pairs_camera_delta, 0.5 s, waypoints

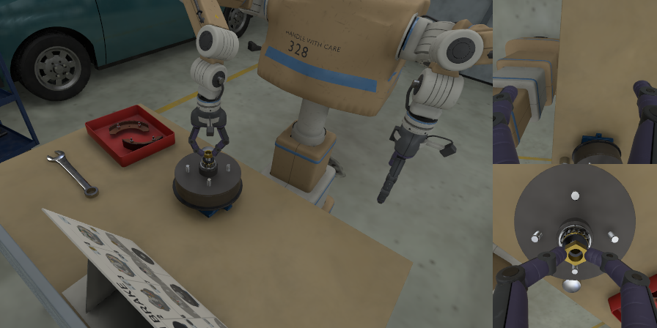R -107 -35 896, -8 75 65, -99 0 -13, 18, tips 0 -17 145, 0 18 146. L 337 33 751, -10 75 66, -48 55 -69, 126, tips 0 75 146, 0 -74 146. Base. Camera 744, 8 -75 -65

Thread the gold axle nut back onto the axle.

R: position x=+0 y=+7 z=+6 grip=-15 thumb thumb_x=+0 thumb_y=+15 thumb_z=-6 index index_x=+0 index_y=-22 index_z=-9 | L: position x=+0 y=+0 z=+0 thumb thumb_x=+0 thumb_y=+0 thumb_z=+0 index index_x=+0 index_y=+1 index_z=+1 | base forward=+0 left=+0 turn_left=+0.0
